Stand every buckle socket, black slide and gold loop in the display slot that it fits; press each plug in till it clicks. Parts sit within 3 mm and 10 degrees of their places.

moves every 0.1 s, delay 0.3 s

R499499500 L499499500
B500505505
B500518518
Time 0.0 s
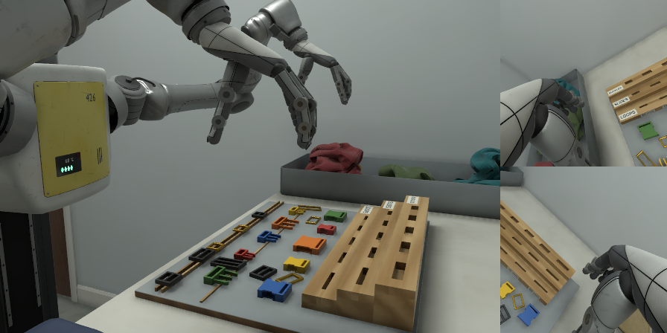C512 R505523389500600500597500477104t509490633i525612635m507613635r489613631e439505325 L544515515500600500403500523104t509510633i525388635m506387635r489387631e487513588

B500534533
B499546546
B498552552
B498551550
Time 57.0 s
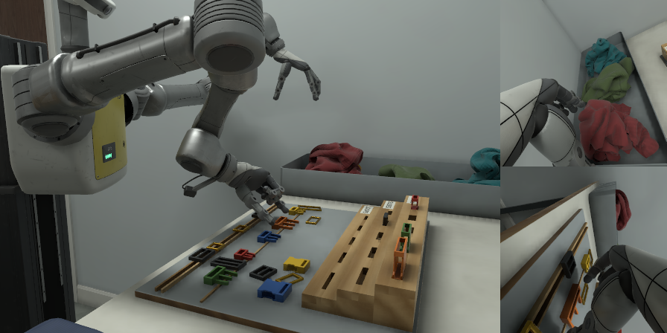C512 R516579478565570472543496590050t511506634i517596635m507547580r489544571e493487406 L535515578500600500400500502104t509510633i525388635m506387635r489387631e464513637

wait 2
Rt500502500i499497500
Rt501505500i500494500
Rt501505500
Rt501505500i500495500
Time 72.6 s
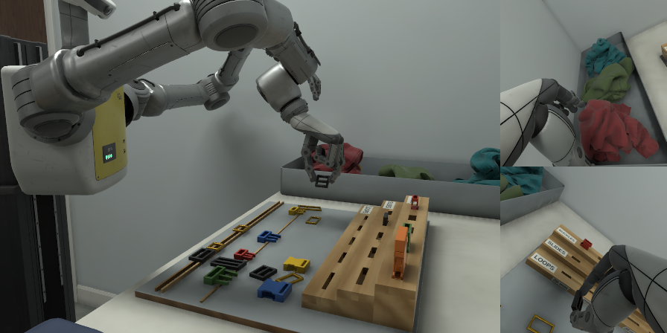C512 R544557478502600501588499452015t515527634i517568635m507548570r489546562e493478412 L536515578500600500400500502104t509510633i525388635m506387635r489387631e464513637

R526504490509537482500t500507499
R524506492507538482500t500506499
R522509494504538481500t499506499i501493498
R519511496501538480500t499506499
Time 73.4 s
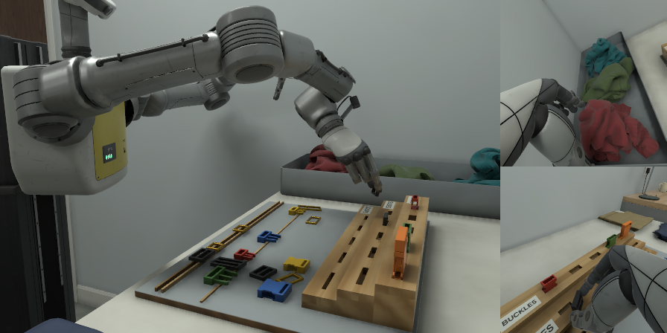C512 R570560471554584498497500400015t515527634i516568635m507548570r489546562e501492430 L536515578500600500400500502104t509510633i525388635m506387635r489387631e464513637

R501510499498507496500t499507498
Rt499507498
Rt499507498
Rt499507499
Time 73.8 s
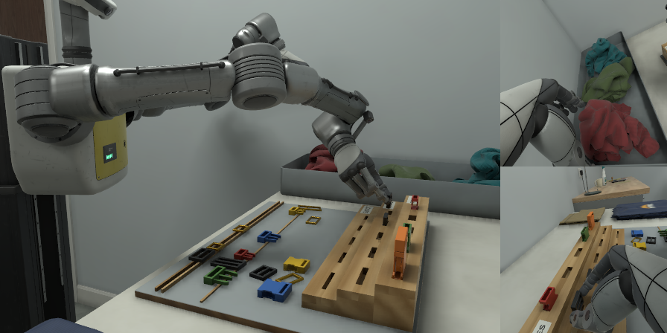C512 R575567470563572470456501410015t515527634i516568635m507548570r489546562e503504448 L536515578500600500400500502104t509510633i525388635m506387635r489387631e464513637

Rt499507499
Rt499507499
R499500499t499507498
R500501499500500499500t499507498
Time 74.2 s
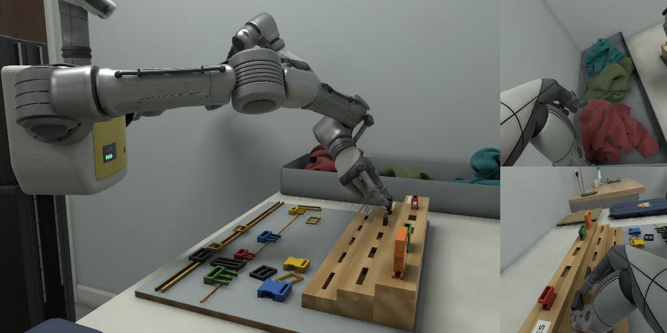C512 R575568470564571469455501411015t515527634i516568635m507548570r489546562e503505449 L535515578500600500400500502104t509510633i525388635m506387635r489387631e464513637

R501504499500499498500t499507498
R500505499t499507499
R499506499t499507499
R498506499t499507499
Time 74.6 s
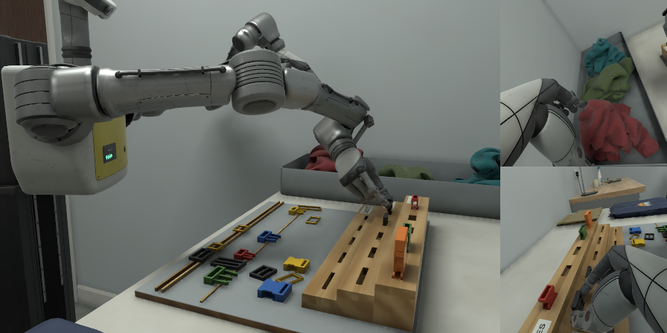C512 R575569470564570469456501410015t515527634i516568635m507548570r489546562e503505450 L536515578500600500400500502104t509510633i525388635m506387635r489387631e464513637

R498506499t498506499
Rt498506498
Rt498506498
Rt498506499
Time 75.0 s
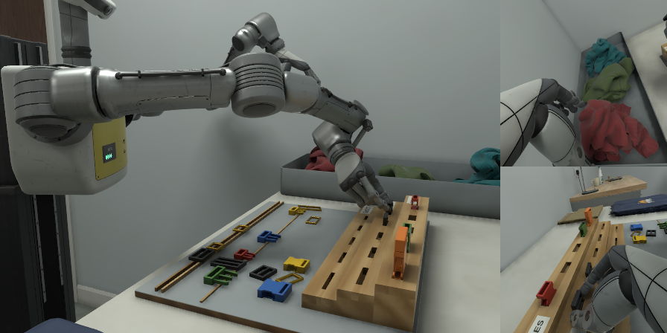C512 R575571470565569469456501410015t515528634i516569635m507548570r489546562e503507450 L535515578500600500400500502104t509510633i525388635m506387635r489387631e464513637

Rt498506499
R499500499t499503499i501496499
Rt500500499i500500501
Rt500499500i500501500
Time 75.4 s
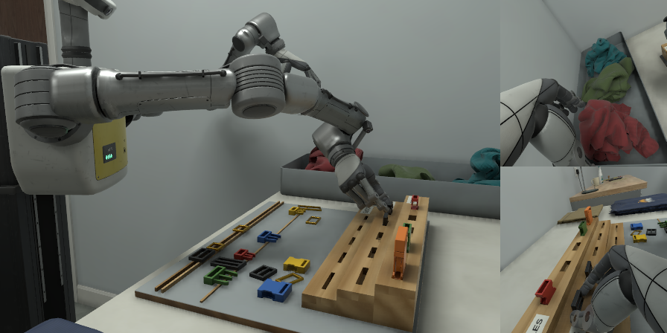C512 R575572470565569469456501410015t515528634i516569635m507548570r489546562e503507450 L536515578500600500400500502104t509510633i525388635m506387635r489387631e464513637

hold
Rt500498500i500500499
Ri500501499
Rt499493500i500505500
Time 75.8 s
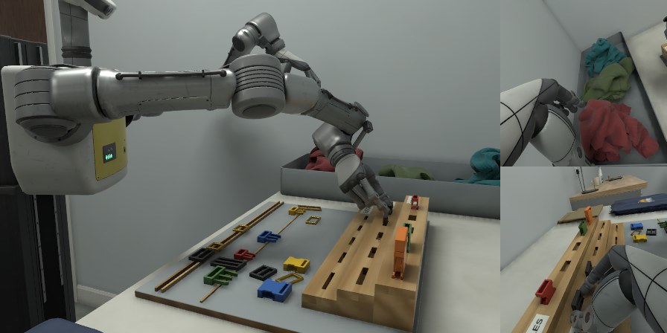C512 R575572470565569469456501410016t515527633i516571636m507548570r489546562e503507450 L536515578500600500400500502104t509510633i525388635m506387635r489387631e464513637

Rt499491500i500510500m500500502r500498504
Rt498489501i500508501m500500507r500499506
Rt498490501r500499506
Rm499500506r500499505
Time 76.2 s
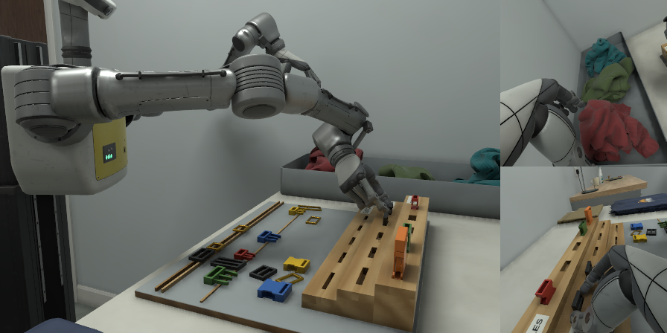C512 R575572470565569469456501410019t515526633i516574635m507548570r489546562e503507450 L536515578500600500400500502104t509510633i525388635m506387635r489387631e464513637

R498500500t499493501m499500504r500499504
R495497501
R491492503m500500502e500493504
R491483503t500498500e498482505
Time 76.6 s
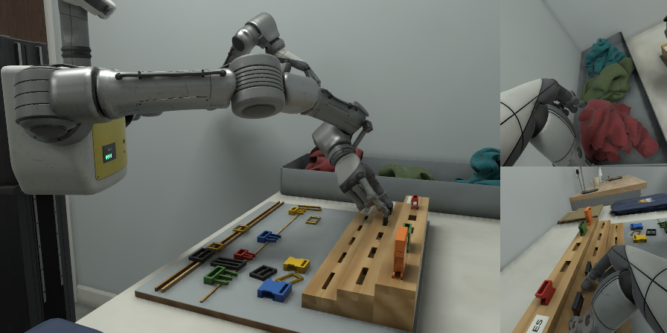C512 R575572470565569469456502410028t514520634i516580636m507547578r489544569e503507449 L535515578500600500400500502104t509510633i525388635m506387635r489387631e464513637

R494474501t501505500e498476508
R497476499t501507500e497478508
hold
R499497499
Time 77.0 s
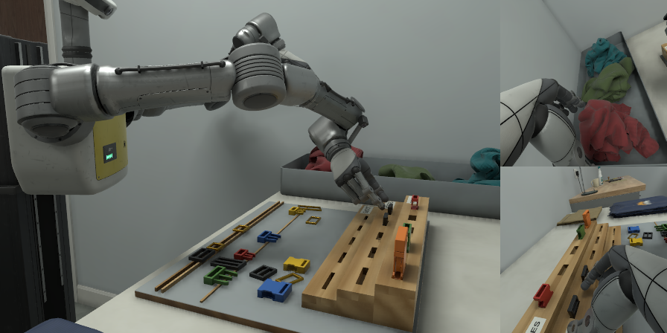C512 R573567471565569469456501410033t513514634i517580636m507547580r489544571e503503450 L536515578500600500400500502104t509510633i525388635m506387635r489387631e464513637

hold
R499499499
Ri500501500
Rt499493501i499509501
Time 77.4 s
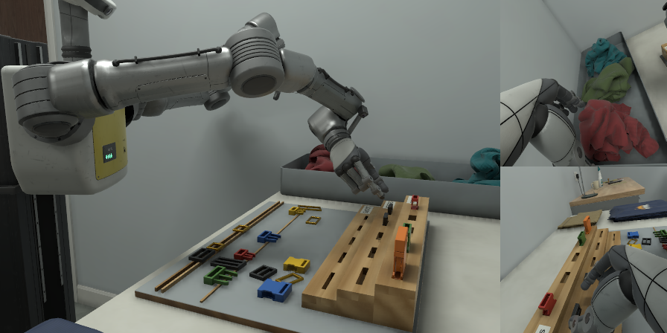C512 R573563471565569469456501410027t514521634i517580636m507547580r489544571e502496451 L536515578500600500400500502104t509510633i525388635m506387635r489387631e464513637

Rt497482501i499520501
Rt496473499i500527499
Rt496476497i500522497
Ri501512497
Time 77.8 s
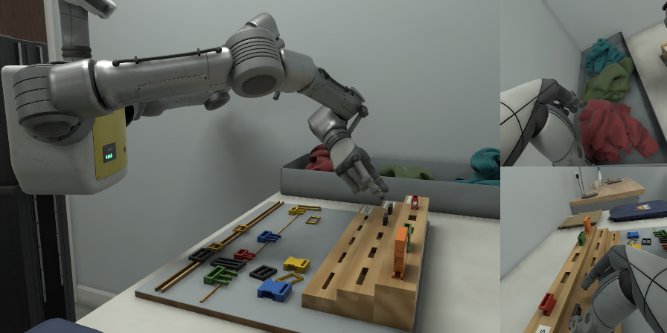C512 R573563471565569469456501410029t513520635i516583636m507547580r489544571e502496451 L535515578500600500400500502104t509510633i525388635m506387635r489387631e464513637

hold
Rt500498500
hold
hold
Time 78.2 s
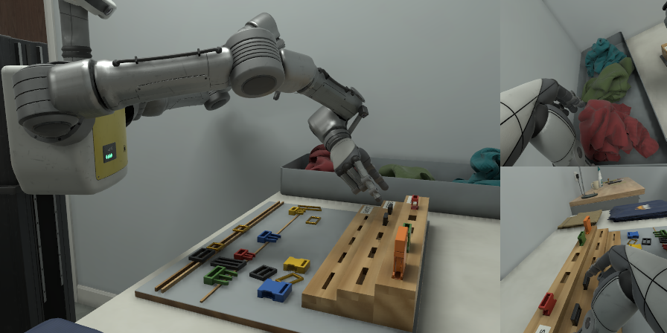C512 R573563471565569469456501410072t509491633i516611634m507547580r489544571e502496451 L536515578500600500400500502104t509510633i525388635m506387635r489387631e464513637

hold
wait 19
R492486499t501503501i500493502
R483474499500500501500t501506501i500489502e495474498
R467472497503500507500t502509500i500487501e491459493
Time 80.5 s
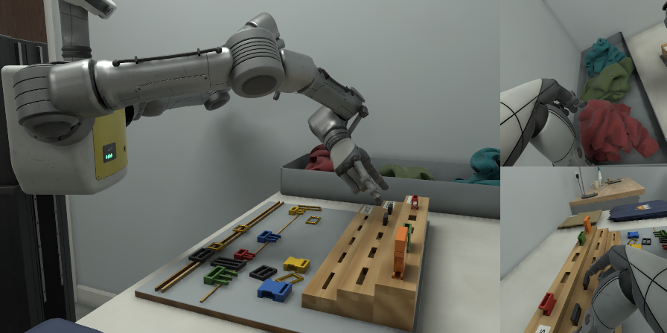C512 R573563471565569469456501410074t509490633i516612634m507547580r489544571e502496451 L536515578500600500400500502104t509510633i525388635m506387635r489387631e464513637

R453479495506501514500t502510500i500488500e487454489
R445489494507501516500t502509499i500490496e487460486
R442498494507501516500t502509498i500490493e490473481
R442504494506501516500t502510494i500490490e492482480
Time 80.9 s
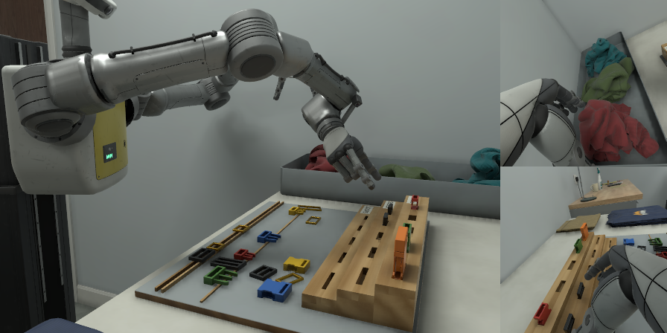C512 R566555471563572471457501410062t510496634i517601636m507547580r489544571e500486448 L536515578500600500400500502104t509510633i525388635m506387635r489387631e464513637

R443508494506501515500t503510492i500496495e493486483
R442512495506502515500t501505495i499497496e495492483
R442515496506502515500t501505495
R444518495506501515500t500502500i500498499
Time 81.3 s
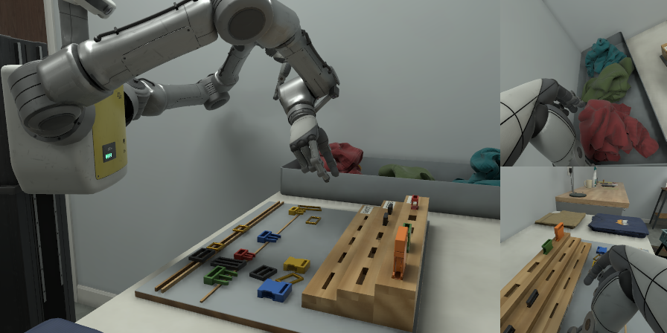C512 R541554469545586478457499410042t512509632i517587629m507547580r489544571e495471440 L535515578500600500400500502104t509510633i525388635m506387635r489387631e464513637

R446521494507501515500t500505500i501495499m500500497r500500497
R449527495507501517500t500500499i500500499m500499500r501500500
R454530495507501518500t499500500i500499499m500500501r500500501
R467529496507501516500t500503499i500497499m500500499r500500499
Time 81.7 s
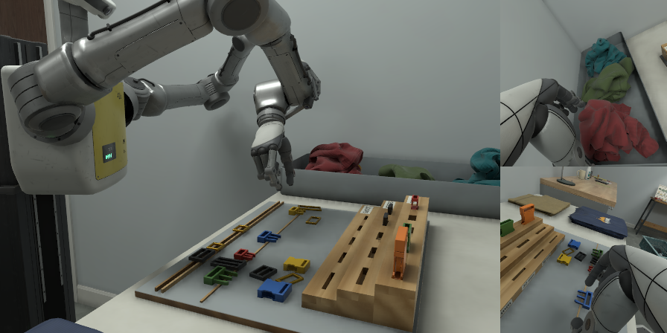C512 R517561467527595484456498410033t514516625i516584625m507547580r489544571e493470432 L535515578500600500400500502104t509510633i525388635m506387635r489387631e464513637

R481525497506502512500t500500499i500501500m500500501r500500501e506522490
R491515498503501507500t500500498e504513496
Rt500499498
hold
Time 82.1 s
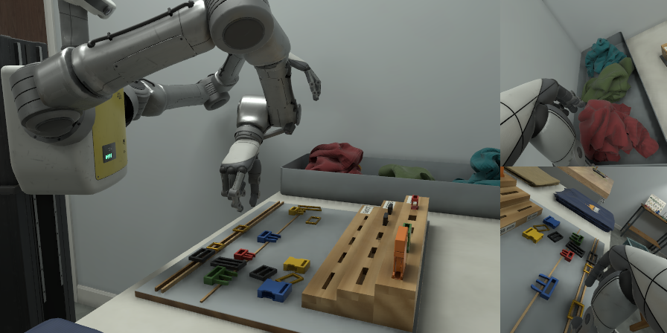C512 R498572465505600493456496410031t514517625i516581624m507547580r489544571e496479424 L536515578500600500400500502104t509510633i525388635m506387635r489387631e464513637

hold
R499509500501500500500
R499517501
R499518501
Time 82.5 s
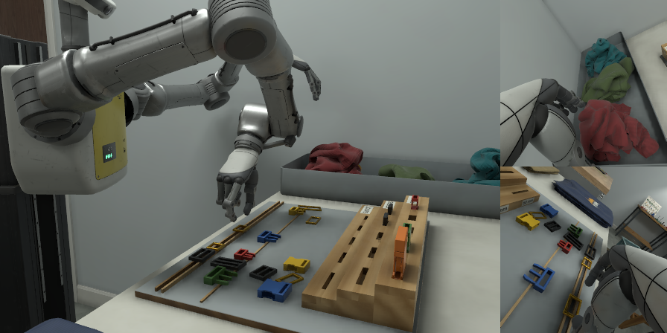C512 R496576465499600496455495411031t514518623i516583624m507547580r490544572e497482423 L536515578500600500400500502104t509510633i525388635m506387635r489387631e464513637

R500512500
R499505499
hold
hold
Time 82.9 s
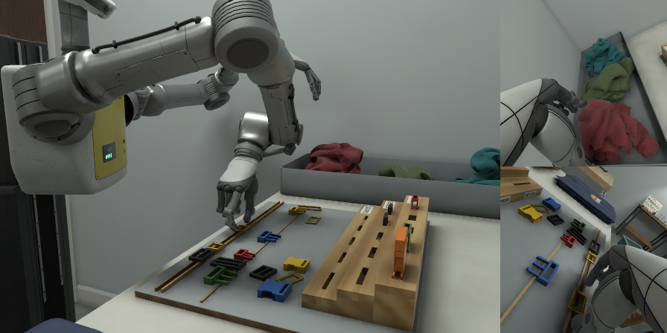C512 R496582466498600496455496411031t514518623i516583624m507547580r490544572e498486424 L536515578500600500400500502104t509510633i525388635m506387635r489387631e464513637

Rt500500501
Rt500502500i500498499
Rt501506500i501495499
Rt501505500
